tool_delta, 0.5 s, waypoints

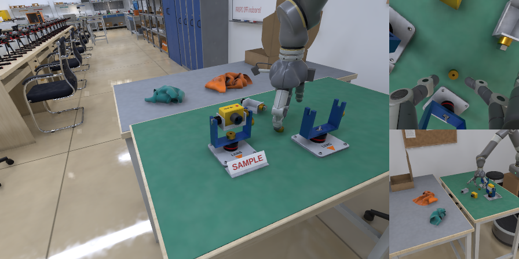R 245 329 581, 0 100 0, 52 0 85, 53, tips 0 -44 176, 30 125 157, 0 33 178, -30 125 157. Camera 384, -4 52 85, 100 8 0

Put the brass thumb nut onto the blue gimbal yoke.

R499500502500500502484t500510500i500500500m500497499r500500500
